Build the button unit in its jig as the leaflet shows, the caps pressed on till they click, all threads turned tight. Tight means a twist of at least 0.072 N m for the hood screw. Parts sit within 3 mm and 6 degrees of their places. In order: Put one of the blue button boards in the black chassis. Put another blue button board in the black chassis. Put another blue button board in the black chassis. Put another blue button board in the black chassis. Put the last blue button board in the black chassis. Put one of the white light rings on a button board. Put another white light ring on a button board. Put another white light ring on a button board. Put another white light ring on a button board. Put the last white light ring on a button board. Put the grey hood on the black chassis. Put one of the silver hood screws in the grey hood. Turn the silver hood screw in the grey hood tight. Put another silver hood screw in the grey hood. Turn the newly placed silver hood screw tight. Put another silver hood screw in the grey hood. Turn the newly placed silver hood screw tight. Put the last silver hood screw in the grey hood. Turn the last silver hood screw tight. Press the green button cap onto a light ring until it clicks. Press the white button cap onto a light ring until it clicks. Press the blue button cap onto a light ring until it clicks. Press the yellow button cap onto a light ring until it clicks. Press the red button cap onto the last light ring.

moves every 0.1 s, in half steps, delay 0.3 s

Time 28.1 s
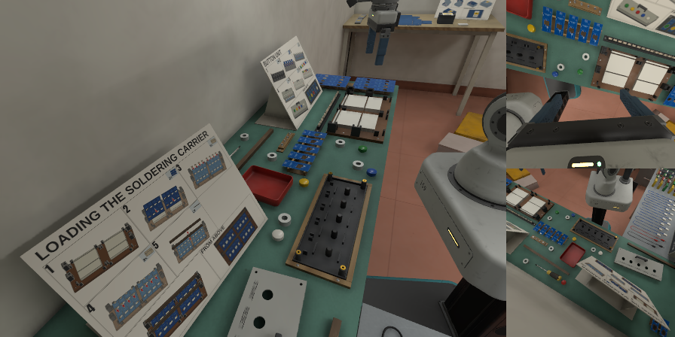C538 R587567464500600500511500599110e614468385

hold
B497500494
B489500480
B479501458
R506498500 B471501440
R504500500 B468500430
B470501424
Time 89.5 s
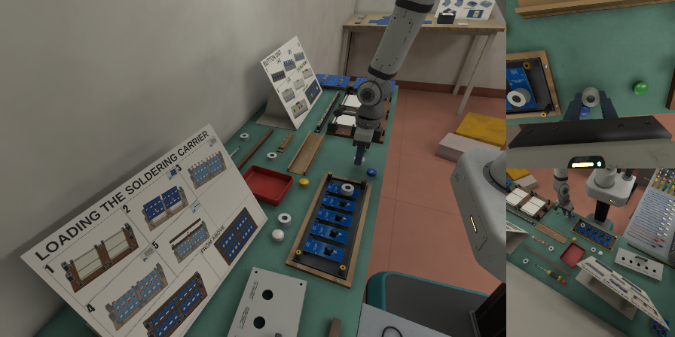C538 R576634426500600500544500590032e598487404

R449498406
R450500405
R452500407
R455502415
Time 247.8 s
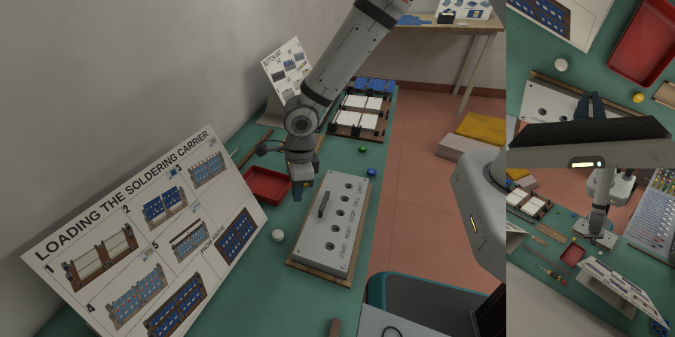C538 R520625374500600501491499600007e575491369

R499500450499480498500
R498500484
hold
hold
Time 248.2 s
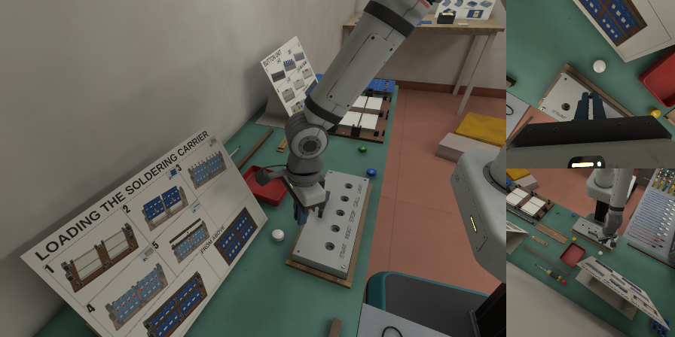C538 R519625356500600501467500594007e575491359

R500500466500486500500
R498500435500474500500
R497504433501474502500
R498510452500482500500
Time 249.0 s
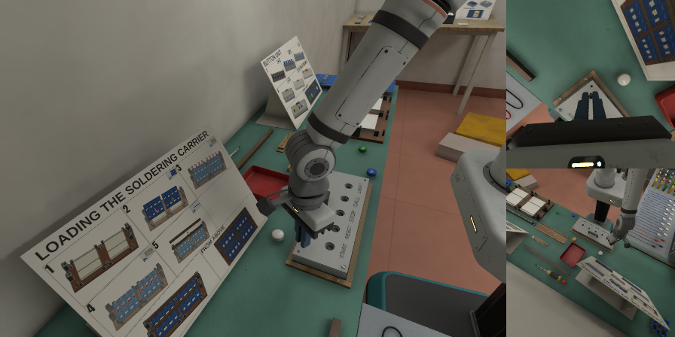C538 R519627342500600500449500586007e574493351

R500500500500408500500
R500498500500406500500
R500498500500406500500
R500500500500406500500
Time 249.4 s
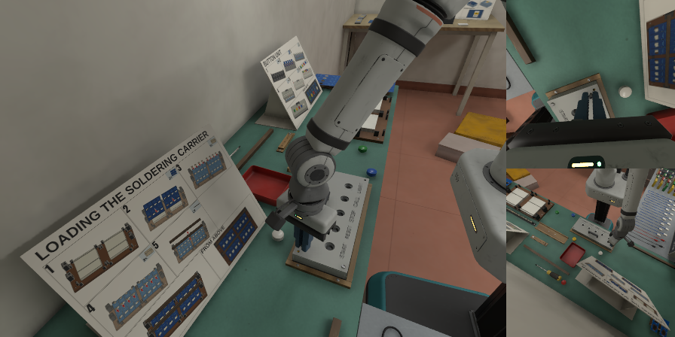C538 R519629342500600500420500560007e572494350

R500500500500406500500
R500500500500406500500
R500498500500406500500
R500500500500406500500
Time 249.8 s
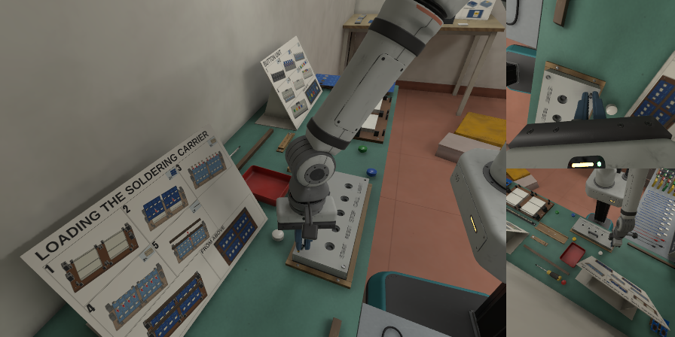C538 R519629342500600500400500493007e572494350

R500500500500404500500
R500500500500404500500
R500498500501406502500
R500500500501412502500
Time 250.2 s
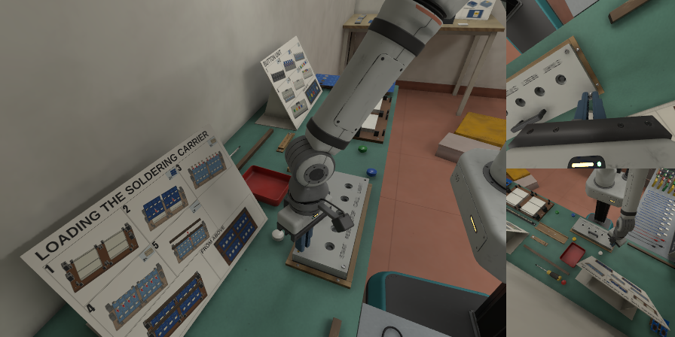C538 R518629342500600500430500429007e572494350

R502500499500446500500
R500500500500482500500
hold
R500498500500500500500
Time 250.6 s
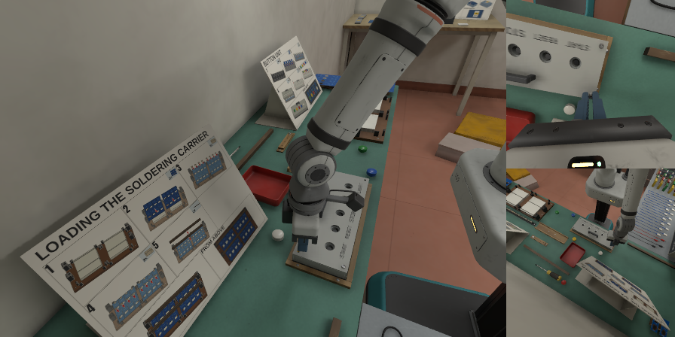C538 R518629342500600500488500401007e572494350

hold
R500500500
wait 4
R497502502
R495504503
R492504503
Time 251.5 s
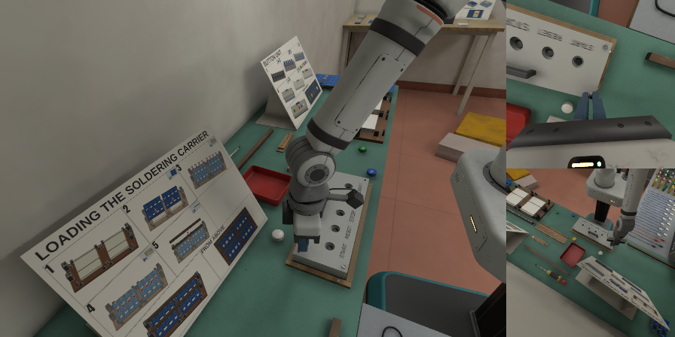C538 R518629342500600500491500400007e572494350

R494506502
R498508501
R501508502
R501508502
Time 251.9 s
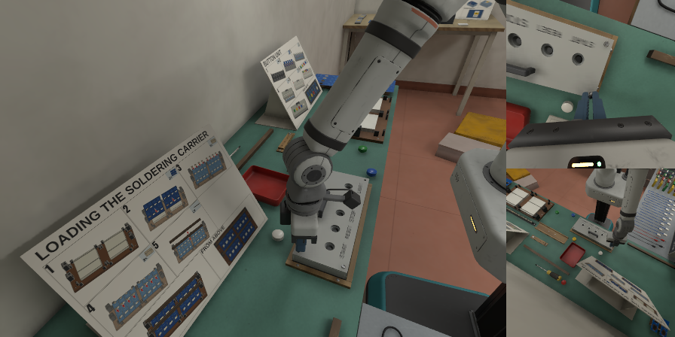C538 R517629343500600500491500400007e571495350

R500510500
R500510500
R500508500
R500504500
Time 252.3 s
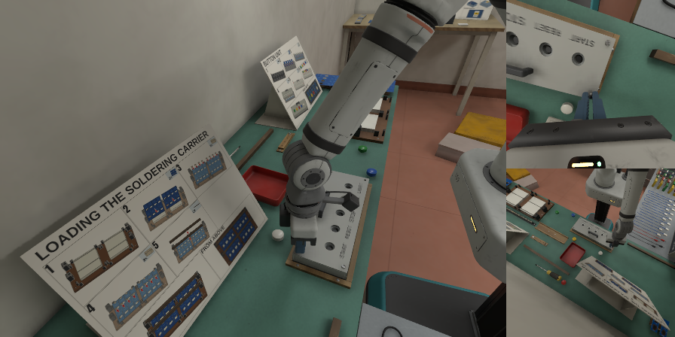C538 R517631343500600500491500400007e570496350

R502504499
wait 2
R502504499499544498500
R502504499499590498500
R500504500500608500500
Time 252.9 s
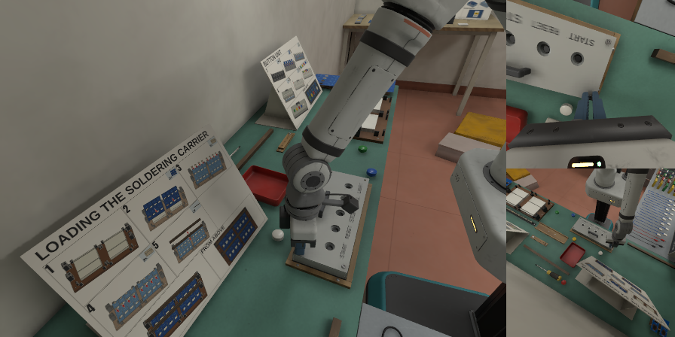C538 R517633343499600500491500400007e570497350

R500504500500610500500
R501504502499610498500
R501504502499610498500
R503504500500612500500
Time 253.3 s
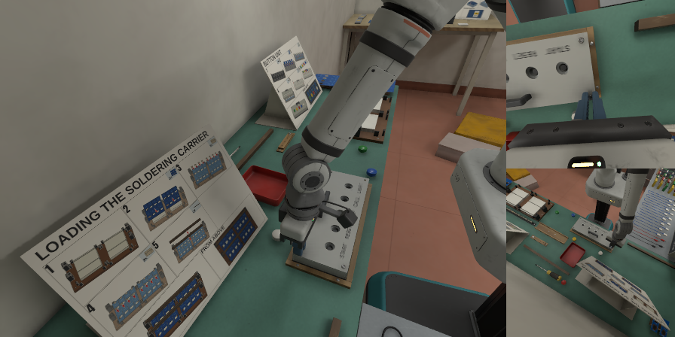C538 R517633342500600500442500419007e569497350

R503504500500610500500
R503504500500610500500
R503504500499610498500
R504504502499610498500
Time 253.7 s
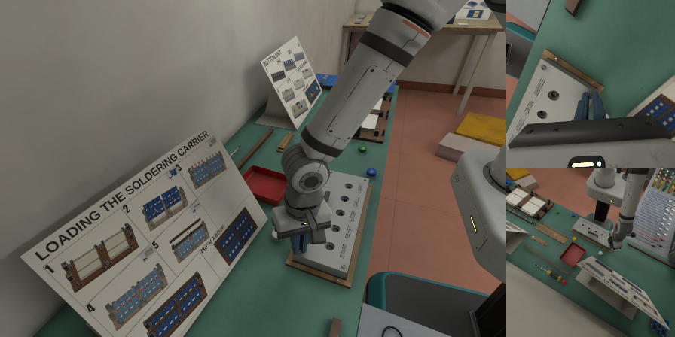C538 R517633342500600500401500488007e569497350

R504504502499610498500
R504504499499610498500
R504504499499606498500
R504504499500580497500
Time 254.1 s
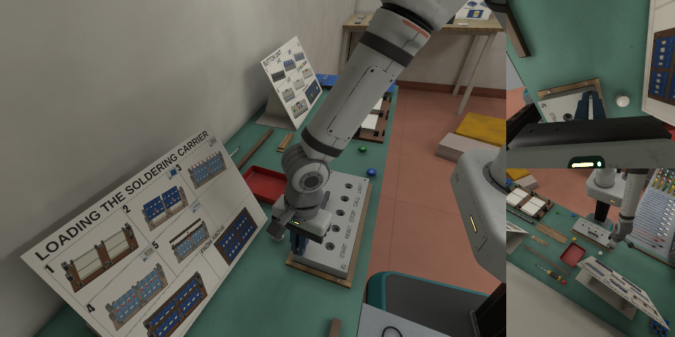C538 R516633342499600500423500564007e569497350

R504504499500552497500
R504504499500540500500
R504504499500538500500
R504504499499538498500
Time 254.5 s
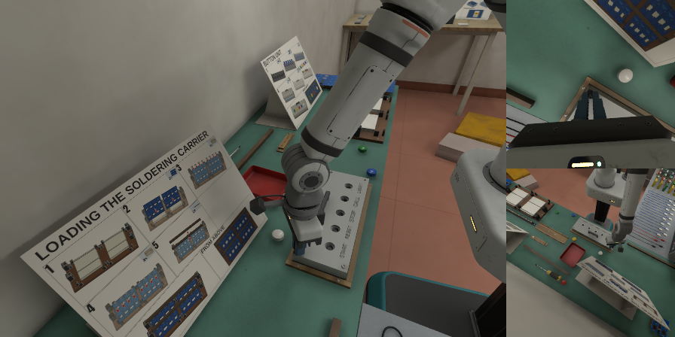C538 R516633343500600500486500599007e569497350

R504504499499542498500
R504504499499566498500
R504504499499594498500
R504504499499608498500
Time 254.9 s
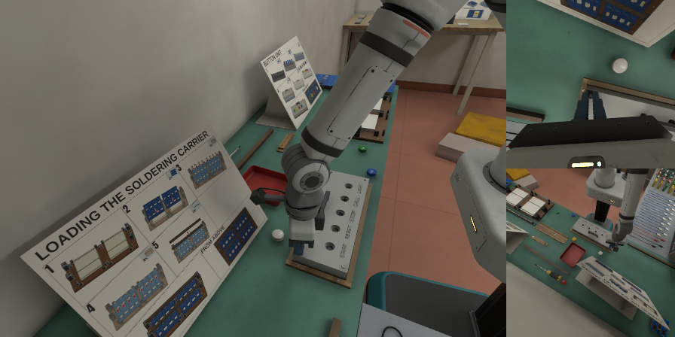C538 R516633343499600500515500599007e569497350

R504504499499610498500
R504504499499610498500
R503504498499610498500
R503504498499610498500
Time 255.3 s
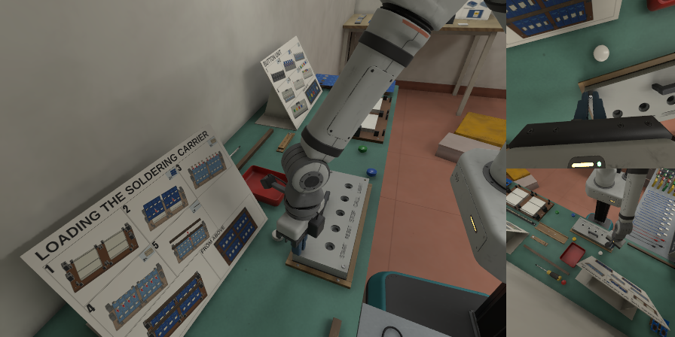C538 R517633343499600500571500571007e569497350

R503504498500610500500
R503504498500610500500
R503504498499610498500
R502504499497610500500
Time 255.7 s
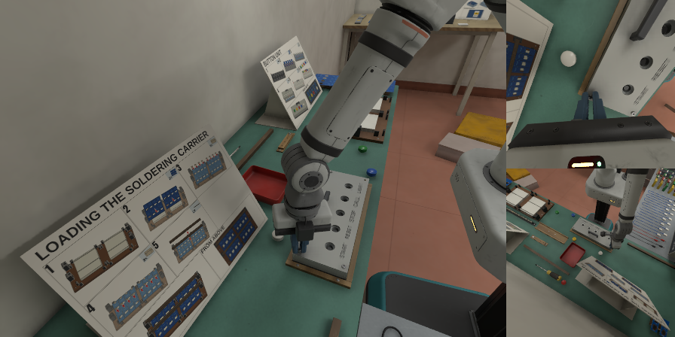C538 R517633343500600500600500496007e569497350

R502504499500604500510
R502508499500566500506
R502512499500524500510
hold
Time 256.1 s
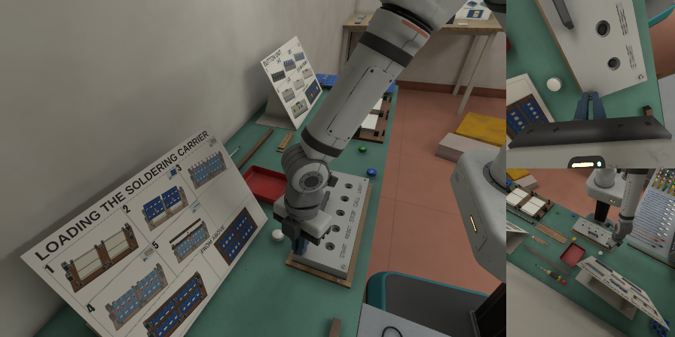C538 R517633343500600500565500424007e569497350

hold
hold
hold
hold
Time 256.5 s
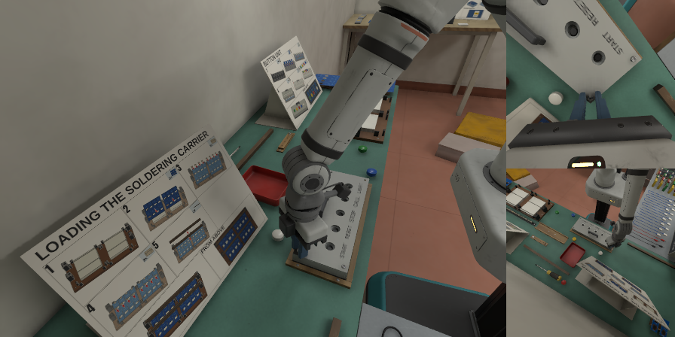C538 R517634343500600500540500408017e569498350

R500500500
R500496500500492500500
R500496500500454500500
R500498500500414500500
R500498500500396500500
R500500500500392500500
R500500500500392500500
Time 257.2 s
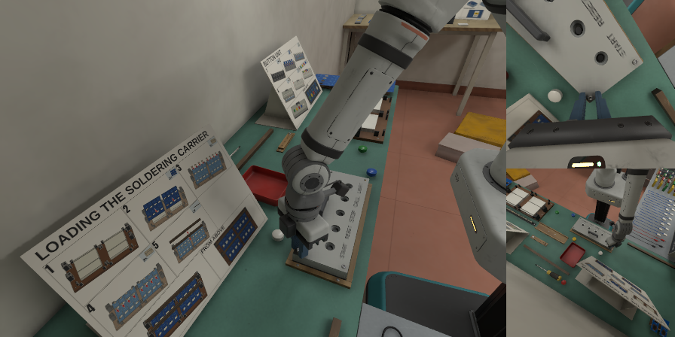C538 R517634343500600500553500415017e569498350

R500500500500392500500
R500498500500390500500
R500498500500390500500
R500500500500392500500
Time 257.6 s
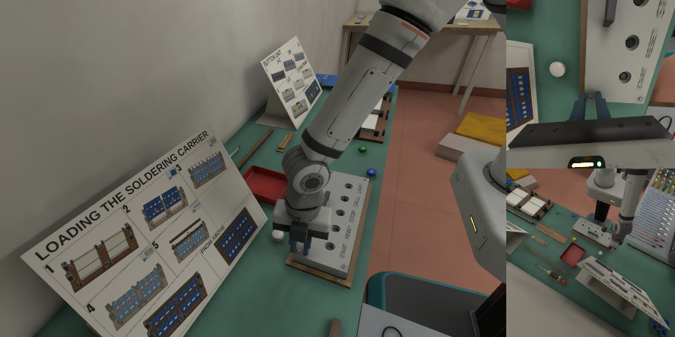C538 R517634343500600500598500480017e569498350

R500500500500392500500
R500500500500392500500
R500500500502392499500
R500500500502392499500
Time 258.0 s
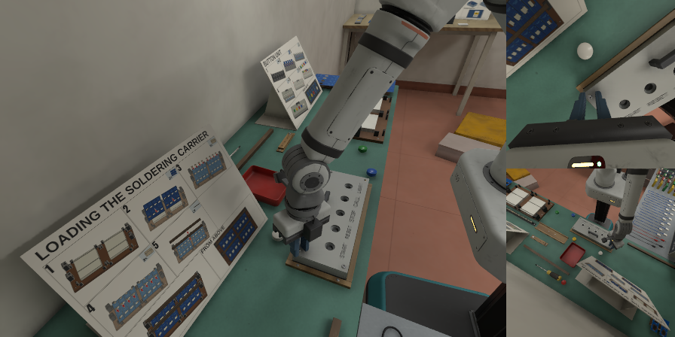C538 R517633343500600500581500558017e569497350

R500500500500392500500
R500500500500392500500
R500500500500392500500
R502500499500392500500
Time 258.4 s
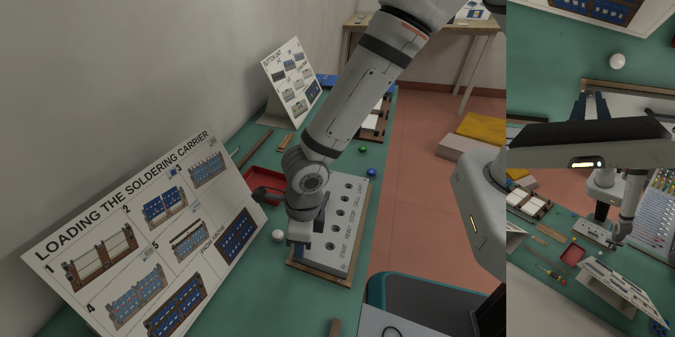C538 R517633343500600500513500599017e569498350

R500500500500392500500
R500498500500392500500
R500498500500392500500
R500500500500392500500
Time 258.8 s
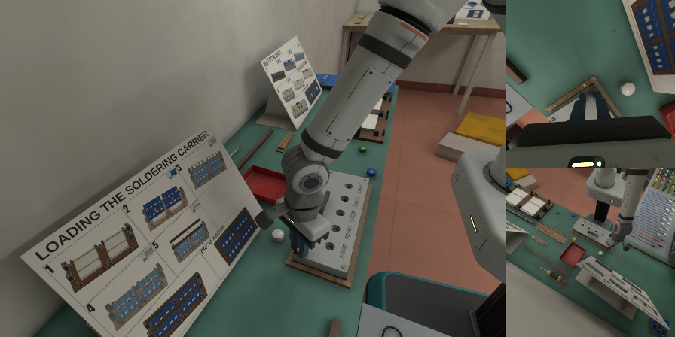C538 R517634343500600500436500577017e569498350

R500500500500392500500
R500500500501390502500
R500500500501390502500
R502500499500392500500
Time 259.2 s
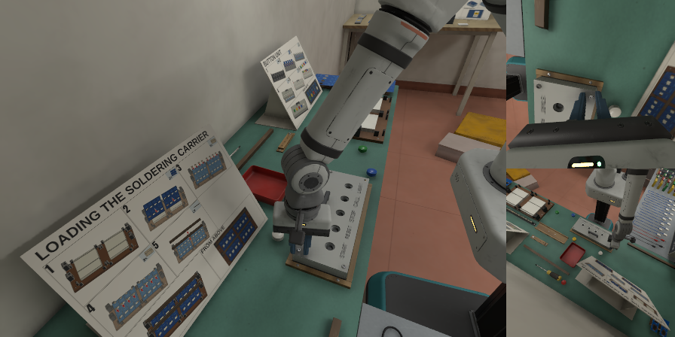C538 R517633343500600500400500506017e569498350

R500500500500392500500
R501500502500392500500
R501498502500398500483
R500498500500432500500
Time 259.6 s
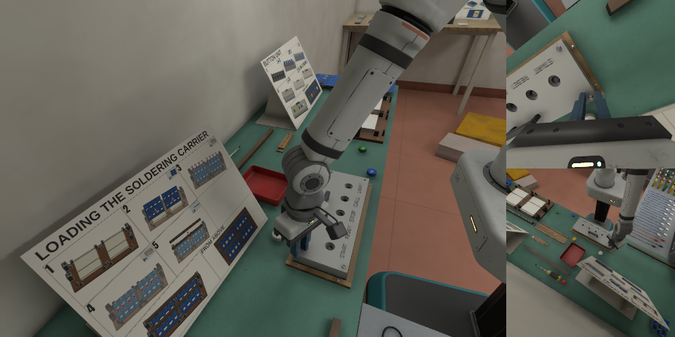C538 R517633342500600500428500430017e569498350

R500500500500470500500
R500500500500490500500
hold
hold
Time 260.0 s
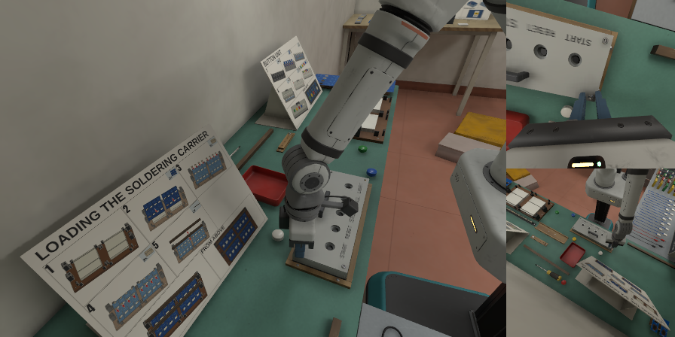C538 R517633343500600500489500401017e569497350

hold
hold
hold
R500500500500546500500
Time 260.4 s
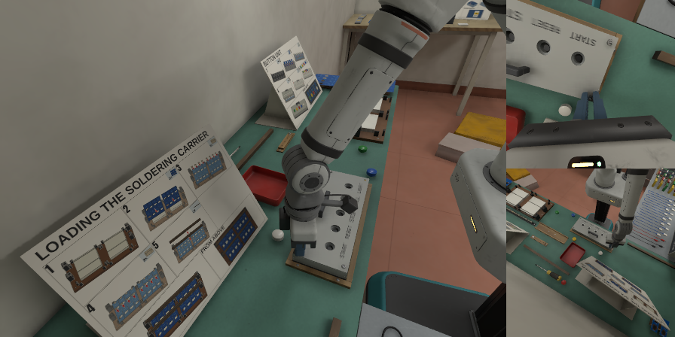C538 R517633343500600500494500400008e569498350

R500500500500592500500
R500500500500608500500
R500500500500608500500
R500500500500610500500
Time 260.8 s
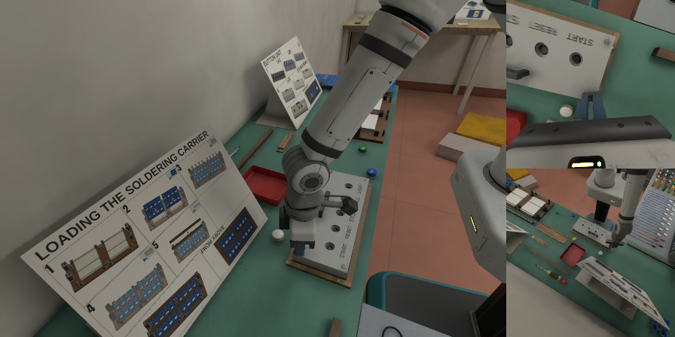C538 R517633343500600500480500402008e569498350

R501500502500610500500
R501500502500610500500
R501500502500610500500
R503500500500610500500
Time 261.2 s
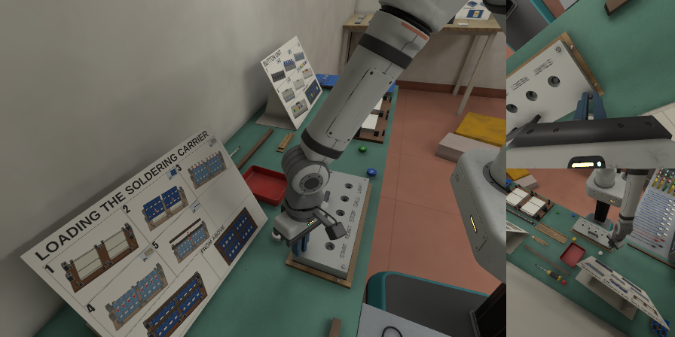C538 R517633342500600500415500448008e569498350

R503500500500608500500
R503500500500608500500
R503500500500610500500
R503500500500610500500
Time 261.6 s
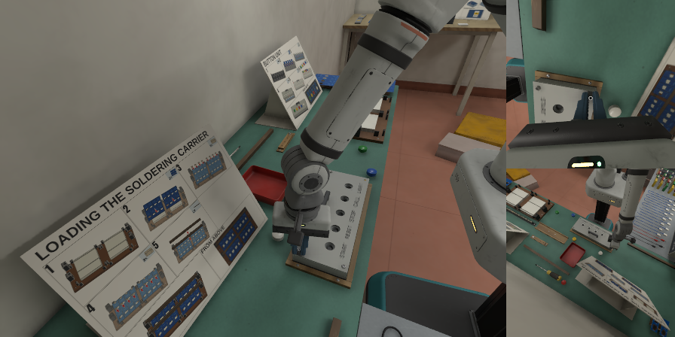C538 R517633342500600500404500528008e569498350

R503500500500610500500
R503500500500610500500
R503500500499610498500
R504500499497608500500
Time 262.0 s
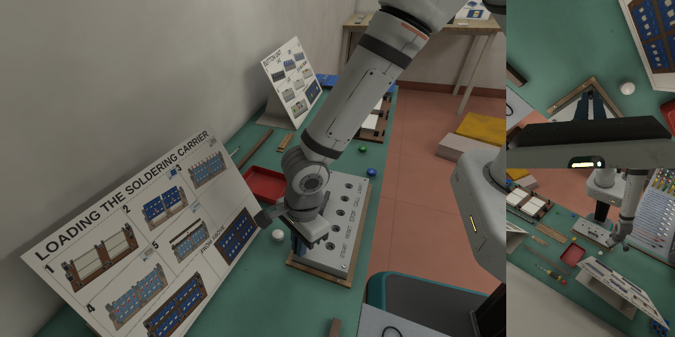C538 R517633343500600500456499590008e569498350

R504500499498608501500
R504500499500610500500
R503500498499610498500
R503500498499610498500
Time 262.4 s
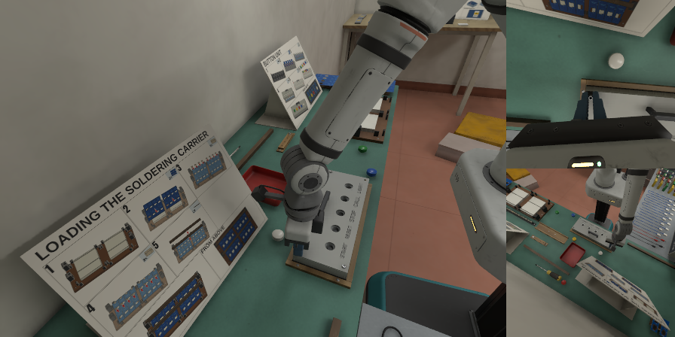C538 R517634343500600500537500593008e569498350

R503500498500610500500
R503500498500610500500
R502500496498608501500
R500500497498608501500
